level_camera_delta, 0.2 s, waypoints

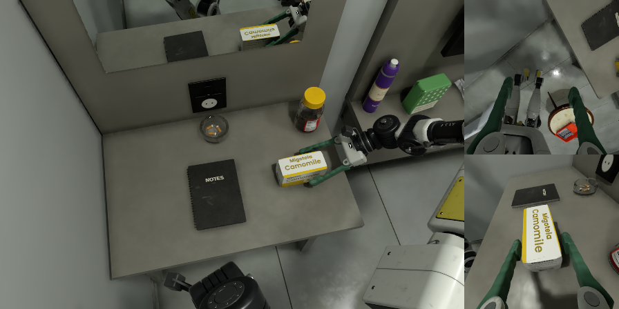R 234 1074 508, -82 54 -17, -20 0 98, 90. L -11 808 65, 1 100 -1, 55 0 84, 124. Camera 1120, 0 89 46, 100 0 0

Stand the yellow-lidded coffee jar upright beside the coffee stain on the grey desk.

R507485502500501500534 L500500500
